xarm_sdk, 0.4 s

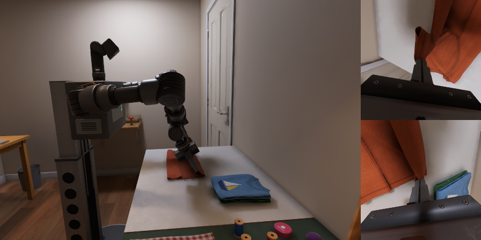R 540 -170 56, 46 1 -89, 89 3 46, 2. L 513 152 133, 44 2 -90, -90 -4 -44, 2. Base. Camera 435 -1090 468, 3 98 -18, 100 -4 -2
right.set_servo_cartesian([539.6, -170.0, 56.5, 152.6, 0.2, 92.1])
right.set_gripper_position(13)
left.set_servo_cartesian([512.8, 152.5, 132.8, -153.8, -0.1, -87.7])
left.set_gripper_position(16)
base.move(0.0, 0.0, 0.0)

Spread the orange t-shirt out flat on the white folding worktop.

right.set_servo_cartesian([524.1, -169.0, 53.7, 147.1, 0.1, 92.1])
right.set_gripper_position(0)
left.set_servo_cartesian([484.1, 152.5, 109.1, -149.6, 0.0, -87.6])
left.set_gripper_position(41)
